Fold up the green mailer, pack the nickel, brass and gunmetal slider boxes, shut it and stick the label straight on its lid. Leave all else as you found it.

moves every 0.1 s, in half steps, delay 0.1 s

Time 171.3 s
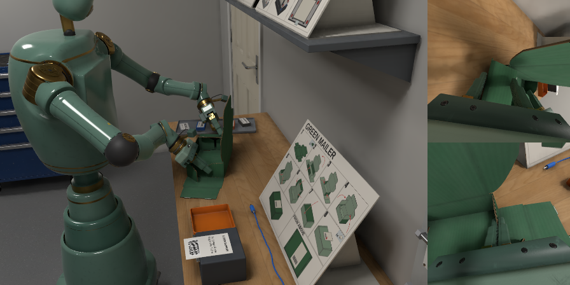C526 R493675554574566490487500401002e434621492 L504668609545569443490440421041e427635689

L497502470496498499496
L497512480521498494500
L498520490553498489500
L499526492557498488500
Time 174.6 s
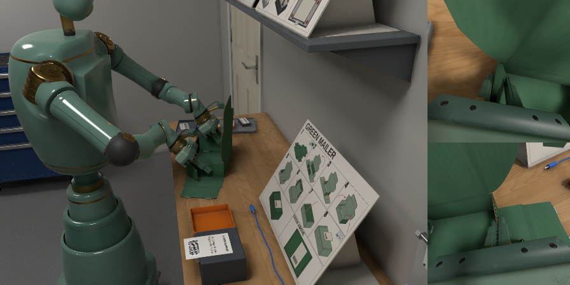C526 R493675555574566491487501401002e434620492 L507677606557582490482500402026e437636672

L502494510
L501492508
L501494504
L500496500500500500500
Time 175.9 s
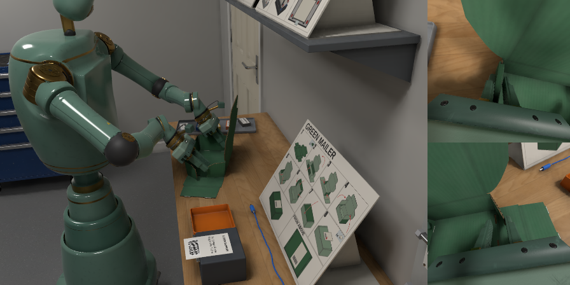C526 R489668554572569489482503402039e434618491 L507677607557582490483500402013e436636673

R478466488530550519510 L499506504510500498500
R483476485534556522500 L501506504514500498500
R487480484536560522506 L501506506516500497500
R491486481536562522500 L501508504510500498500
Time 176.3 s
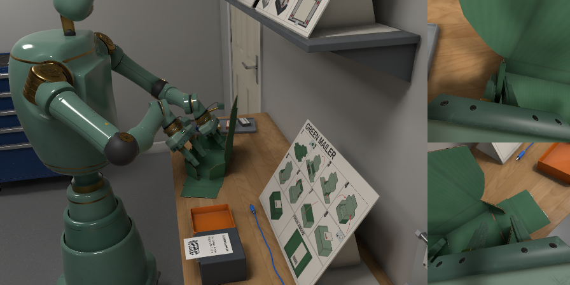C526 R485662552558580484452518414049e434619491 L507678608558582495483507402014e436637671

R497492480536560522506 L500514502506500499500
R501496480536558522500 L500518502
R502500479536558522505 L500522502
R504500479535560524500 L500526502
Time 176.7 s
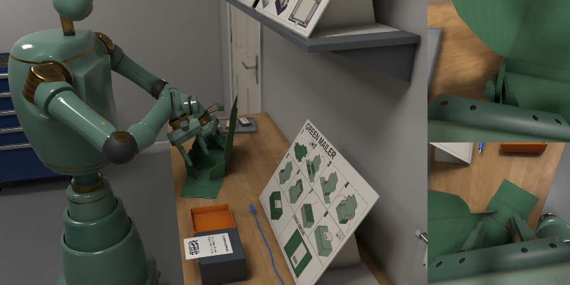C526 R484660547537592487417526450061e434617489 L507679608558581499482512402015e437637670

R504500479535558524505 L500528502
R504500479534556520500 L500528502
R505500481532552519500
R505500485525540516500
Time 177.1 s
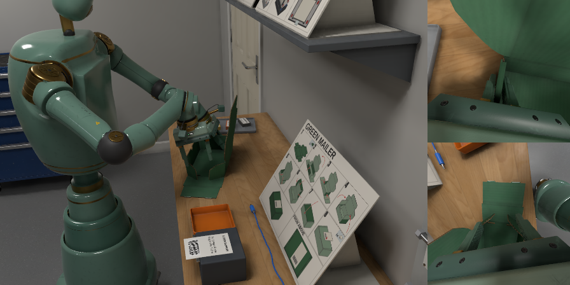C526 R484660542516599503401516502071e431615483 L507680608556583500482511402015e437637669

R505500491516526509500
R504500497509512505500
R502500500502502502503
hold
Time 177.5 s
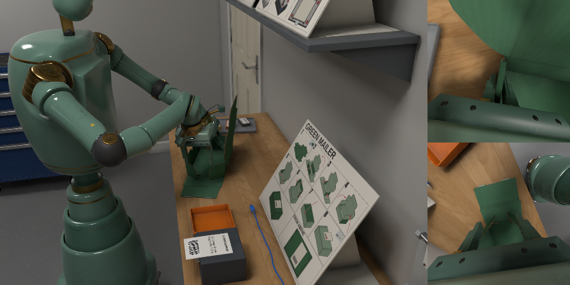C526 R485660540511599512402509520073e430615482 L507680608556583500482511402015e437637669

R502500500500500500500
hold
hold
hold
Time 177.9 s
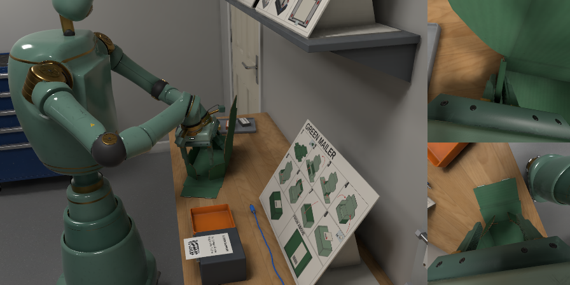C526 R485660540511599512402509520074e430615482 L507680608555583500482512402015e437637669

hold
hold
R506502501
hold
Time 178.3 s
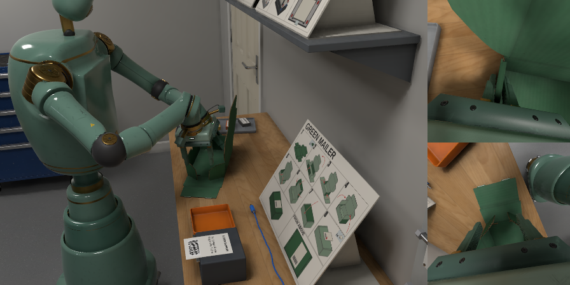C526 R485660540511599512402509520074e430615482 L507680609555583500482512402015e437637669

hold
hold
hold
L504520501501500492503
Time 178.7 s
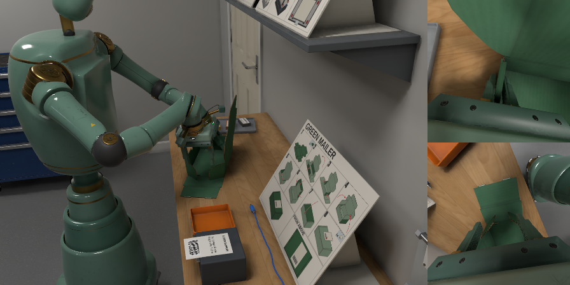C526 R485660540511599512402509520074e430615482 L507680609555583500482512402015e437637669

L504522501503500491500
L504524501
L504526501501500492505
L504526501
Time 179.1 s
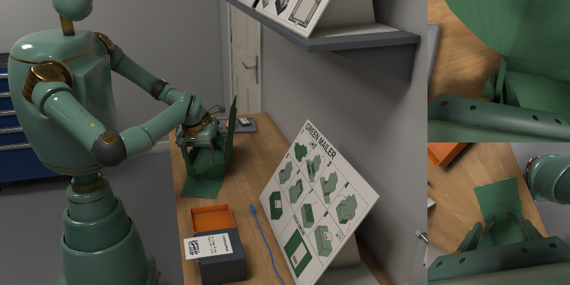C526 R485660540511599512402509520074e430615482 L507680609555583501482513402018e437637668

L504526501
hold
L502502500500500500500
hold
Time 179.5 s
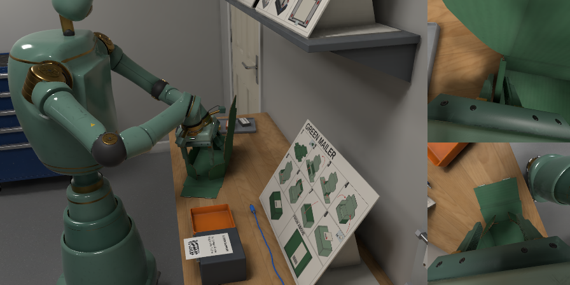C526 R485660540511599512402509520074e430615482 L507681609553585501481513403023e438636668

L506500501
hold
hold
hold
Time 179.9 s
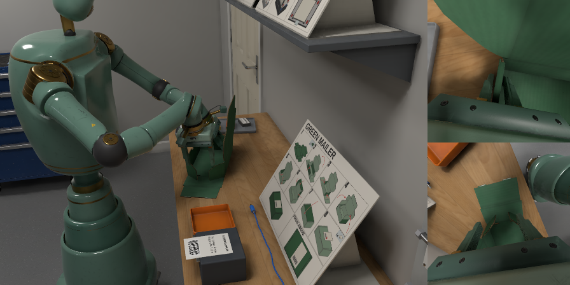C526 R485660540511599512402509520074e430615482 L507680608553585501481513403023e438636668

hold
L500498498491500493500
L501494496484500491500
L501492496480500491500
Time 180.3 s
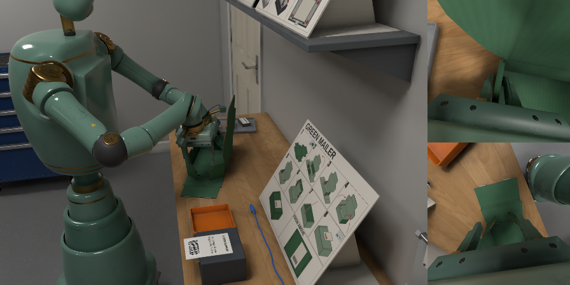C526 R485660540511599512402509520074e430615482 L507679608555583497482508402023e437636670

L499492496480500491500
L499494496
L498498498495500497500
L500500500498500498477
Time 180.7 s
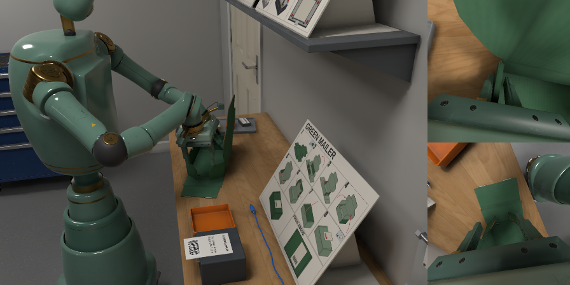C526 R485660540511599512402508520074e430615482 L507678607558581490482500402023e435637673

hold
hold
hold
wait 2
R498514500
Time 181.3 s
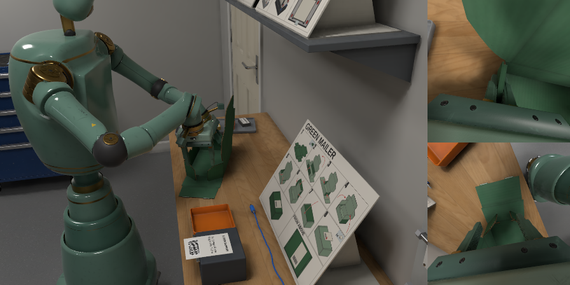C526 R485660540511599512402509520074e430615482 L507678607558581489482500402009e435637673

R496528501
R494546503500502500500
R492556503
R492550503500502500500
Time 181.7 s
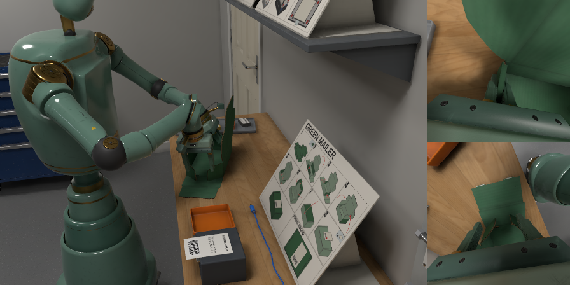C526 R485669541511599512403508521074e428620483 L507678607558581489482500402009e435637673

R497534507500502500487
R503518528
R509506551500500498487
R512500559
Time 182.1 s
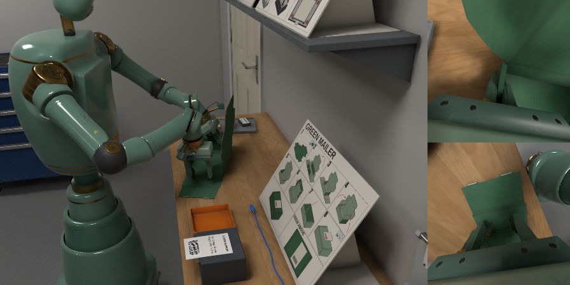C526 R485674546511599512403508521049e430623488 L507678607558581489482500402009e435637673

R512498557500500500504
R509498553500500500500
R509498551500500500519
R510498547
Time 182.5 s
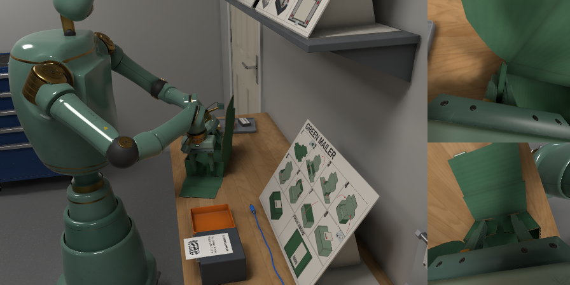C526 R487674557511599511403508522066e434623495 L507678608558581489482500402009e435637673

R510498543500500498521
R506500533
R504500524502500500503
R502500514502500500500
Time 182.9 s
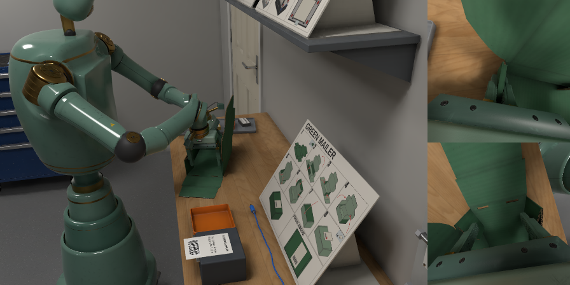C526 R489674565511599511403508522094e438623503 L507678608558581489482500402009e435637673

R501498506
hold
hold
hold
hold
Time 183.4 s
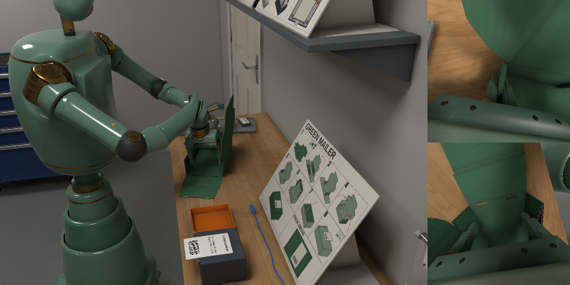C526 R489674566511599512403509522094e438623503 L507678607558581489482500402009e435637673

R498500500
R496498499
hold
hold
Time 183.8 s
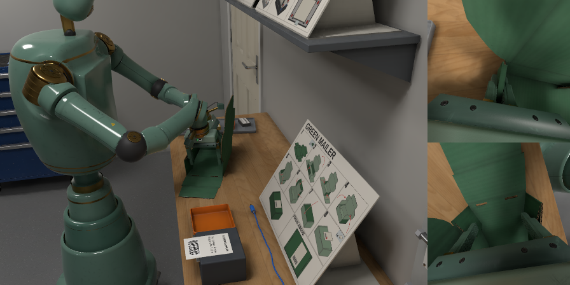C526 R489674566511599512403509522094e438623503 L507678607558581489482500402009e435637673

R500500500
hold
hold
R497486494500500500490
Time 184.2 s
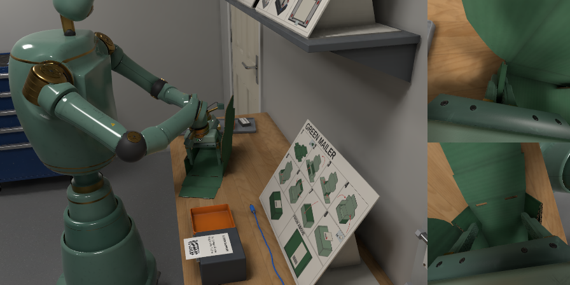C526 R489674566511599512403509522094e438623503 L507678607558581489482500402009e435637673

R495470485498498500490
R494454467498492498493
R490444453495482497490
R488450443491470493500
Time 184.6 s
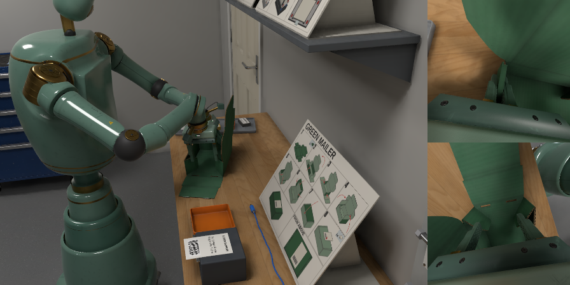C526 R488667561512599511402510517074e438620499 L507678607558581489482500402009e435637673

R488462443486460490504
R489480451482450489500e484494468
R493492461480442487508
R494500467480438487500
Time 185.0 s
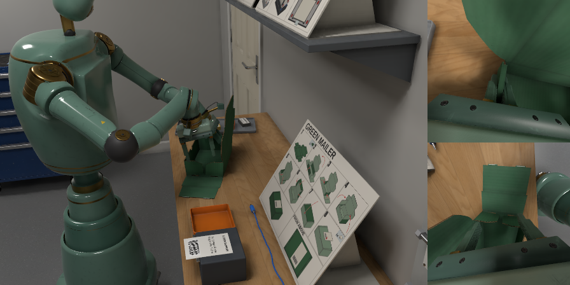C526 R486660550518598504403518484082e435616490 L507678607558581489482500402009e435637673

R495502468479436485503
R493504471479436485500
R493504471479438485504
R495504470479438485500
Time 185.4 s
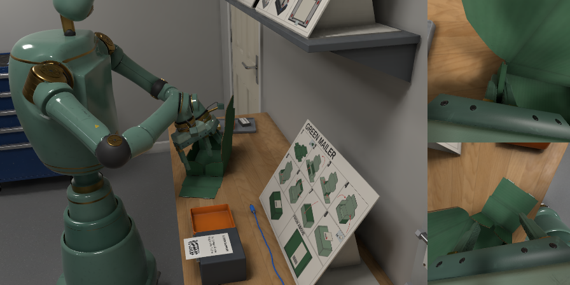C526 R484660543528596499424521438089e431617484 L507678607558581489482500402009e435637673

R495502470479438485503
R493502473479440485500
R494502475481444487500
R495502481486458490500
